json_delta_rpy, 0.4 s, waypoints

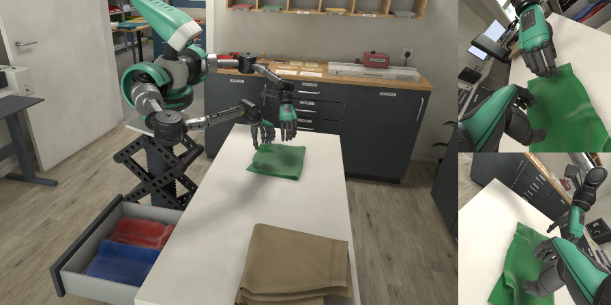R 496 -45 886, 12 1 -99, 23 97 3, 53, tips 15 14 125, 21 82 126, 4 82 125, -13 83 122, -27 84 109. L 570 81 884, 6 1 -100, -31 95 -1, 54, tips 15 -13 124, 21 -81 126, 4 -81 125, -12 -83 122, -28 -85 110. Base. Camera 785 -1302 1520, -29 84 -47, 94 33 2

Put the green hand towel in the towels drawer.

{"right": {"position": {"x": 4.1, "y": 76.6, "z": -45.9}, "rotation": {"roll": -3.1, "pitch": -1.4, "yaw": 15.5}, "grip": 0.57, "thumb": {"thumb_x": 0.0, "thumb_y": -2.2, "thumb_z": 0.0}, "index": {"index_x": 0.1, "index_y": -0.6, "index_z": 0.0}, "middle": {"middle_x": 0.0, "middle_y": -0.6, "middle_z": 0.0}, "ring": {"ring_x": 0.0, "ring_y": -0.2, "ring_z": 0.0}}, "left": {"position": {"x": 68.9, "y": -46.6, "z": -47.4}, "rotation": {"roll": 0.1, "pitch": -0.3, "yaw": -16.0}, "grip": 0.57, "thumb": {"thumb_x": 0.1, "thumb_y": 1.0, "thumb_z": 0.0}, "index": {"index_x": 0.0, "index_y": -0.4, "index_z": 0.0}, "middle": {"middle_x": -0.2, "middle_y": -0.4, "middle_z": 0.0}, "ring": {"ring_x": 0.0, "ring_y": 0.2, "ring_z": 0.0}, "little": {"little_x": 0.0, "little_y": 0.2, "little_z": 0.0}}}
